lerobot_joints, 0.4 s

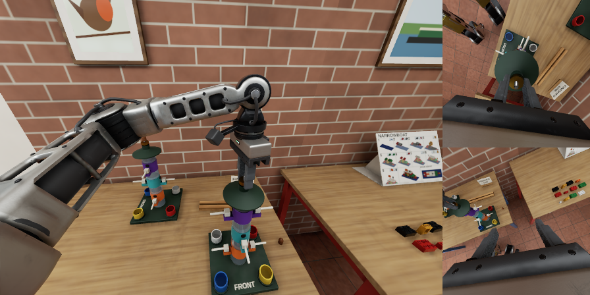R joints 143 74 -88 120 -66 97 33, 342 -268 518, 54 20 -82, 35 -94 0, 79. L joints 102 31 -81 98 -78 103 -160, 427 101 346, 0 -1 -100, 76 65 0, 27. Torso joints 395. Base. Camera 125 36 580, 83 36 -43, 40 -92 0
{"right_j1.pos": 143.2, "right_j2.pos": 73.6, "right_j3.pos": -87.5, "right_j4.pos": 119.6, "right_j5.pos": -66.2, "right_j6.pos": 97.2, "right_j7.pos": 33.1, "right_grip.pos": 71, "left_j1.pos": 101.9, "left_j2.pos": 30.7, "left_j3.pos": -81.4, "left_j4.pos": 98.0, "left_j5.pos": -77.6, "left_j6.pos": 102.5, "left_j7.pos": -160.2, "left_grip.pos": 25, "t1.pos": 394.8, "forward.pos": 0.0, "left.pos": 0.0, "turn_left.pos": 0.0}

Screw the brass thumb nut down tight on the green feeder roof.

{"right_j1.pos": 143.2, "right_j2.pos": 73.7, "right_j3.pos": -87.5, "right_j4.pos": 119.8, "right_j5.pos": -66.2, "right_j6.pos": 97.1, "right_j7.pos": 33.1, "right_grip.pos": 71, "left_j1.pos": 102.0, "left_j2.pos": 30.7, "left_j3.pos": -81.6, "left_j4.pos": 97.8, "left_j5.pos": -77.5, "left_j6.pos": 102.9, "left_j7.pos": -164.1, "left_grip.pos": 38, "t1.pos": 395.4, "forward.pos": 0.0, "left.pos": 0.0, "turn_left.pos": 0.0}
